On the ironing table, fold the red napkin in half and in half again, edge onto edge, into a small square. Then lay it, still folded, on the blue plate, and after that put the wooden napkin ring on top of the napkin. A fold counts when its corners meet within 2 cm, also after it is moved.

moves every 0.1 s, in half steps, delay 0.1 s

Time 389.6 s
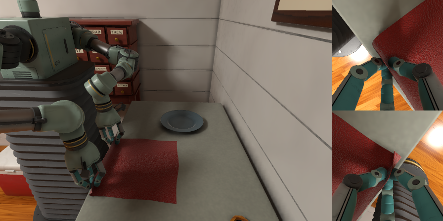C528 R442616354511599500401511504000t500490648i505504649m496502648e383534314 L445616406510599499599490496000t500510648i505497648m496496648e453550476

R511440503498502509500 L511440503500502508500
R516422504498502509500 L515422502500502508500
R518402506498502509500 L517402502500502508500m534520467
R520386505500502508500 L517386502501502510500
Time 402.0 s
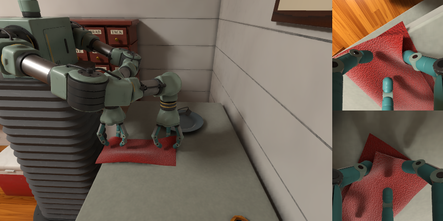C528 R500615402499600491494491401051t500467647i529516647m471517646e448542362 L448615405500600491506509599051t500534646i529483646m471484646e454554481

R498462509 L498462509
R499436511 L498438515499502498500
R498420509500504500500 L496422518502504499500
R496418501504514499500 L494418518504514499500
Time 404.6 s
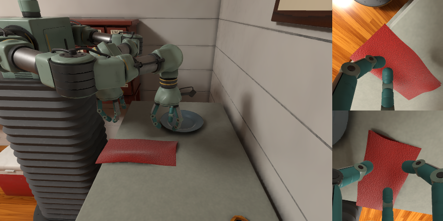C528 R500591400500600499471499404050t500467647i529516647m472517646e446529355 L446591410500600500530500595061t500591638i511494647m489494647e458533480

Lt500507497
Lt500507497
Lt500506497
Rt500488500i491495500m509495500 Lt500506497
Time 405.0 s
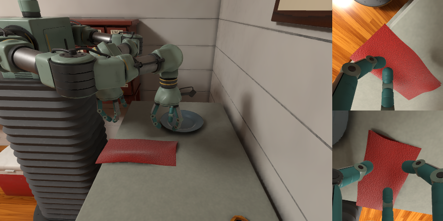C528 R500591400500600499471499404050t500467647i529516647m472517646e446529355 L446591410500600500530500595067t500601635i510494647m489494647e458533480

Rt500475501i493496502m507496502 Lt500506496
Rt500476501i493496502m507496502 Lt500506496
Rt500475498i492496501m507495501 Lt500507495
Rt500475495i490495499m509494499 Lt500506495
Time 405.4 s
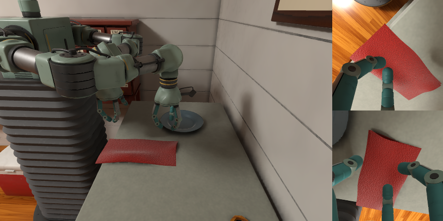C528 R500591400500600499471499404055t500446648i523513648m478513648e446529355 L446591410500600500530500595072t500608630i510494647m489494647e458533480

Rt500475493i489494498m510494498 Lt500507493
Rt500478492 Lt500504496
Rt500484494 Lt500503497
Rt500489496m502499500
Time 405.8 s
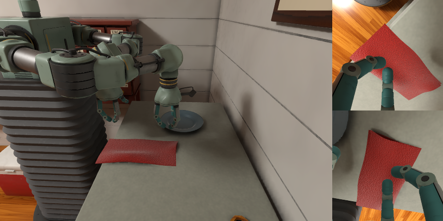C528 R500591400500600499471499404058t500416641i512507647m488507647e446529355 L446591410500600500530500595077t500617623i510494647m489494647e458533480

Rt500492497 Lt500499501
Rt500493497 Lt500499501
Rt500493497
Rt500494497 Lt500501499
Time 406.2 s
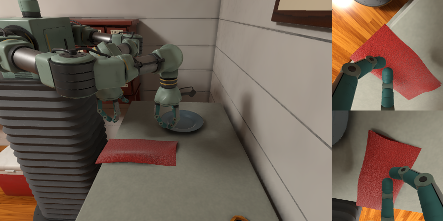C528 R500591400500600499471499404064t500404636i510506647m489506647e446529355 L446591410500600500530500595078t500617623i510494647m489494647e458533480

Rt500494497
Rt500494497
R488498495502506499500t500494497 L495498503499504498500t500499501
R470500481504518501500t500494496 L491498506497514497500t500499501
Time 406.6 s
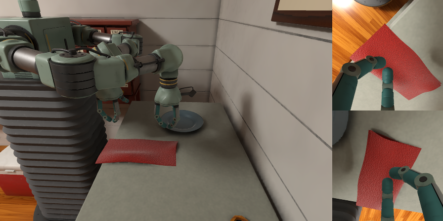C528 R500591400500600499471499404070t500395632i510506647m490506647e446529355 L446591410500600500530500595078t500617622i510494647m489494647e458533480

R446502463507534504500t500493494 L486500510496528493500
R423504444508550506500t500492493 L481502513495540491500t500501499
R405506432510562508500t500493494 L476506517493550489500
R393508425510568508500t500496496 L472508520493558489500
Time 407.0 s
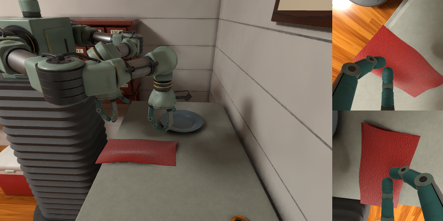C528 R493592395498600503456502410075t500387626i510506647m490506647e440531347 L445591412503600498542501591077t500617623i510494647m489494647e459532481

R390508422513572509500t500500499 L470510520493562489500t500499501
R390508422513572509500 L470512520493564488500t500499501
R391510432513572509500t500499499 L471514516493564488500
R389516449512570507500 L475516513493564488500t500501499
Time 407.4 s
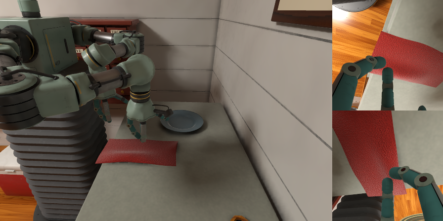C528 R476594382497599511424505435076t500386626i510506647m490506647e423536331 L441593414508599492570500571078t500617623i510494647m490494647e460531485

R386526475514564505500 L475522509493562488500t500501499
R381536503513556503500 L474530505490562486500
R379546528512548499500t500501501 L474542497486562487500t500499501
R382550546512546497500 L475554490486564487500
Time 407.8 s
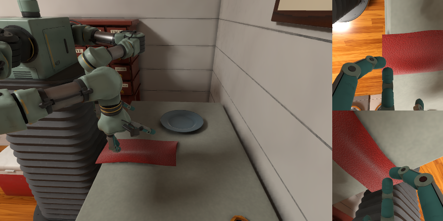C528 R457598376500598519405506468078t500382622i510506647m490506647e403539320 L437597415511598484591496541078t500617622i510494647m490494647e461532487

R386554553514546496500 L479566483484560488500
R393558556515546496500t500499500 L482576480487554489500t500501499
R407568548514540496500 L485584483489540490500
R431586537 L491592488t500501499
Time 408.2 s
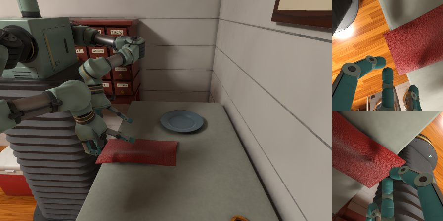C528 R438607383508597525401510495078t500383623i510506647m490506647e389541316 L433608412510596472599492507077t500617623i510494647m490494647e460539489

R459592524t500501501 L492588494t500499500
R481584513t500501501 L496574499t500499501
R493560504 L499550502
R497532503t500499499 L499526502t500503497
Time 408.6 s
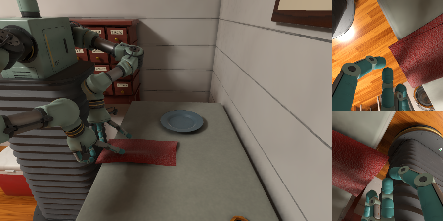C528 R430622388512595528401510506078t500383623i510506647m490506647e385547316 L432622410510595469599489498076t500615625i510494647m490494647e458550489

hold
hold
hold
Rt500501501
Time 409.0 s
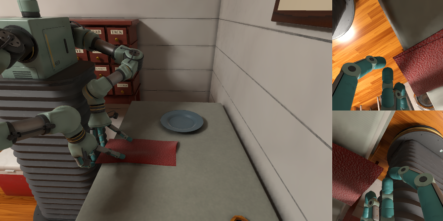C528 R430626388512595528401510506078t500382622i510506647m490506647e385549317 L432626410510594469599489498078t500618622i510494647m490494647e457553489

hold
hold
Rt500500499 L501496502
R501498502t500499499
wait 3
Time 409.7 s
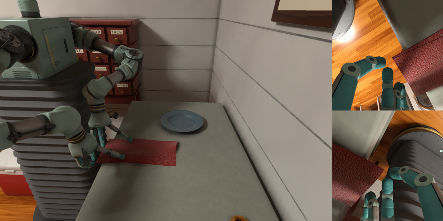C528 R430626388512595527401510506078t500383622i510506647m490506647e385549317 L432626410510595469599489498078t500618622i510494647m490494647e457553490

Rt500501501
hold
R501496502 L501498502
R511496501t500499500 L511496501
R525494500 L525494502501502502500
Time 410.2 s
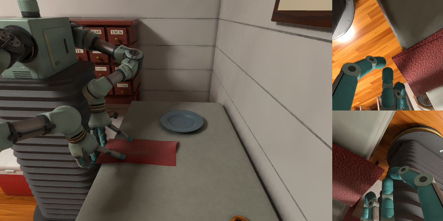C528 R430626388512595527401510506078t500383623i510506647m490506647e385549317 L433626410510595469599489498078t500618622i510494647m490494647e457553490

R535490499 L533488501
R539486498t500501500 L535482501
R535478499t500500501 L529472500499502502500
R527468501499500502500t500498499 L523464500
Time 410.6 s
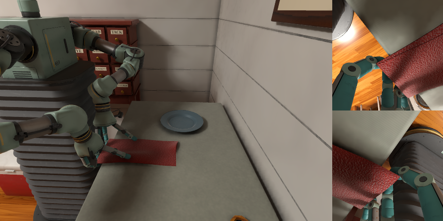C528 R436625388511595527401510506076t500385625i510506647m490506647e388550318 L438624410509595469599490497078t500618622i510494647m490494647e458551491

R521462501 L519460501499500502500
R519458501499500504500t500501500 L521462501499500504500
R521462501500500506500t500501500 L527468501500500506500
R525468502500498508500t500499499 L531476500500502506500i499503499
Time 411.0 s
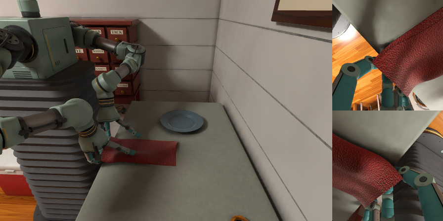C528 R440619387510596527401508506077t500384624i510507647m490506647e391549318 L442619410506595468600492497080t500618622i511491648m490494647e459548493

R521478503 L525484502i499508498
Rt500495496i499493498 L519490501501500502500i497516495
Ri499497499 Li493519493
Rt500501501i500499500 L501498502i493510495
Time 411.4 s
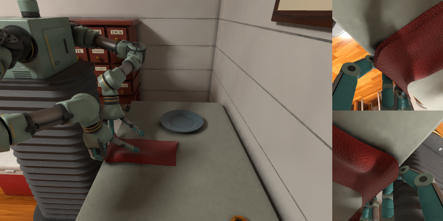C528 R443616387506596527400505505078t500383622i510505646m490506647e394548319 L446616410503595469600495496077t500618622i510498646m489494647e460546495

R496496501t500501501i500501500
Rt500500501
Ri500501500 L497498503
hold
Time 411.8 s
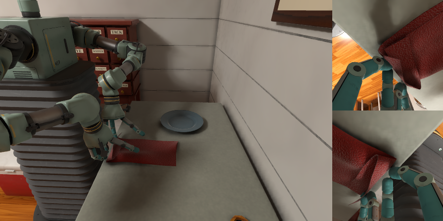C528 R443616387506596527400505505077t500384623i510505646m490506647e394548319 L445616410504595469600495496074t500618622i504504642m489494647e460546495

R496498501t500501500 L499500504
Rt500500499
Rt500498498 L497498503
Rt500495496
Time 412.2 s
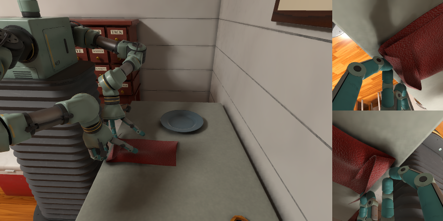C528 R443616387506596527400505505074t500388627i510505646m490506647e394548319 L446617410503595469600495496074t500618622i504504642m489494647e460546495

Rt500495496
hold
Rt500501501
Rt500519516
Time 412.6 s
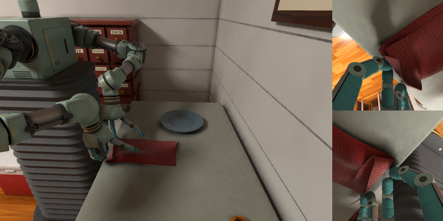C528 R443616387506596527400505505078t500383622i510505646m490506647e394548319 L445616410503595469600495496074t500618622i504504642m489494647e460546495

Rt500528521
R497498503t500523517
Rt500528514
Rt500529511
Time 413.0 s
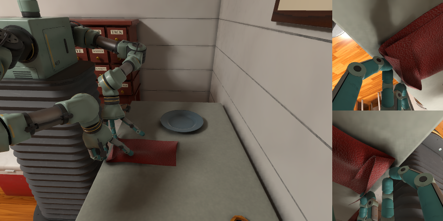C528 R443616387506596527400505505060t500409643i510505646m490506647e394548319 L445616410503595469600495496074t500618622i504504642m489494647e460546495

Rt500530509
Rt500531505
Rt500531502
Rt500531499
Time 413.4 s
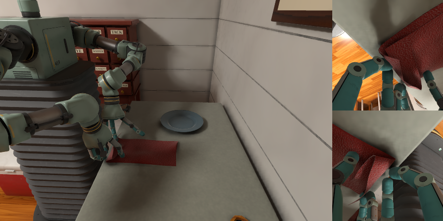C528 R443616387506596527400505505035t500447654i510505646m490506647e394548319 L445616410503595469600495496074t500618622i504504642m489494647e460546495

Rt500526496
Rt500519495
Rt500513494
Rt500508496
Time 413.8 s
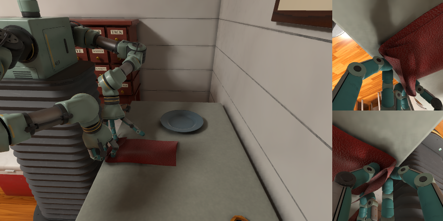C528 R443616387506596527400505505014t500479650i510505646m490506647e394548319 L445616410503595469600495496074t500618622i504504642m489494647e460546495

hold
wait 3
R501496502
hold
hold
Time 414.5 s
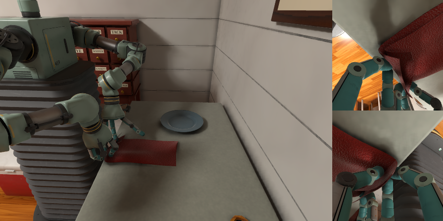C528 R443616387506596527400505505010t500485647i510505646m490506647e394548319 L445616410503595469600495496074t500618622i504504642m489494647e460546495

R499498502
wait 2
Rt500506500i496498501m505497500
hold
Rt500506500i495498500m505497500
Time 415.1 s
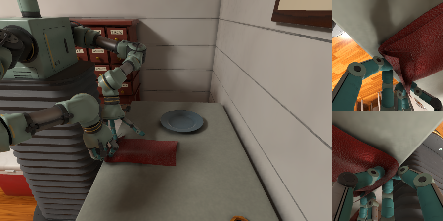C528 R443616387506596527400505505006t500487647i509505647m491505647e394548319 L445616410503595469600495496074t500618622i504504642m489494647e460546495

Rt500507499i494496499m506496499
Rt500504499i493495499m507496499
Rt500503498m507495498
Rt500515492i485490489m516490489
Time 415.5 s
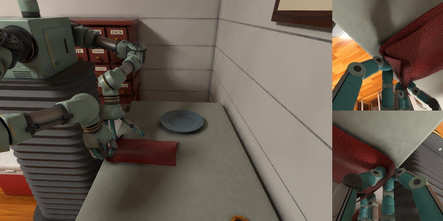C528 R443616387506596527400505505002t500488649i506505649m494505649e394548319 L445616410503595469600495496074t500618622i504504642m489494647e460546495

Rt500527485i473484477m528483477
Rt500534478i465479465m536479465
Ri466479466
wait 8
Lt500477519i505496502
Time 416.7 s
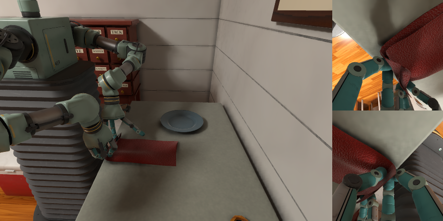C528 R443616387506596527400505505000t500490648i505505648m495505649e394548319 L445616410503595469600495496074t500618622i504504642m489494647e460546495

Lt500472521i506492504
Lt500475518i505492504
Lt500474513i503494503
Lt500473510
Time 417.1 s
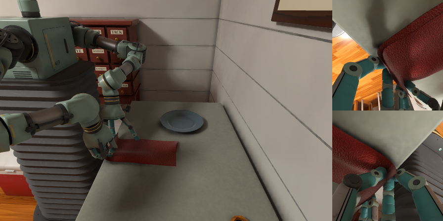C528 R443616387506596527400505505000t500490648i505505648m495505649e394548319 L445616410503595469600495496059t500591643i509496646m489494647e460546495

Lt500471508
Lt500470505
Lt500470502
Lt500470499
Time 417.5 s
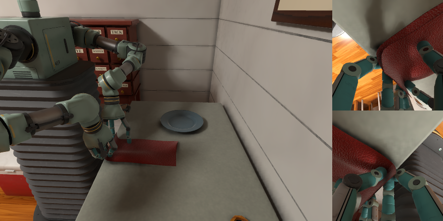C528 R443616387506596527400505505000t500490648i505505648m495505649e394548319 L445616410503595469600495496035t500554653i510495646m489494647e460546495

Lt500470495
Lt500477494
Lt500486495
Lt500494497
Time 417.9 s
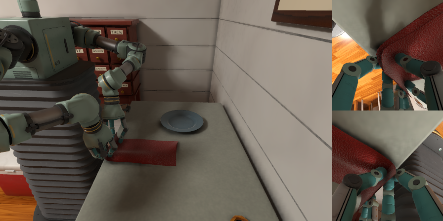C528 R443616387506596527400505505000t500490648i505505648m495505649e394548319 L445616410503595469600495496012t500519649i510495646m489494647e460546495

hold
Lt500494500i496502500m505503500
Lt500495500
Lt500495500i496502500m505503500
Lt500494499i495503499m506503499
